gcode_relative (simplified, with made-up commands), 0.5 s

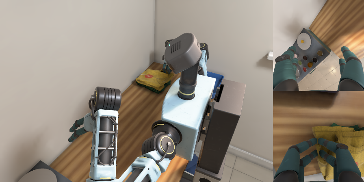R 348 -644 63, 1 17 -98, 6 98 18, 0, tips 18 -9 127, 19 6 127, -19 8 128, -19 -7 128. L 298 311 401, 42 3 -91, -75 -56 -37, 112, tips 19 66 131, 19 -66 131, -19 -66 131, -19 67 131. Base. Camera -82 653 987, 37 -68 -63, -89 -45 -4

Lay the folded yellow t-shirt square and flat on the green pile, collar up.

T1 G91 G1 X0.2 Y-4.9 Z3.6 A-1.9 B-0.3 C0.0 S0.0
